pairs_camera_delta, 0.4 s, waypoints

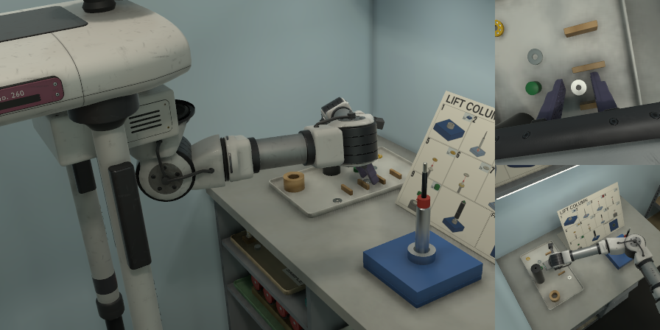R 323 29 1727, 46 70 55, 44 36 -82, 38. Base. Camera 819, -8 -90 -43

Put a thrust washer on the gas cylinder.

position x=+0 y=+0 z=+0 grip=-20 | base forward=+0 left=+0 turn_left=+0.0
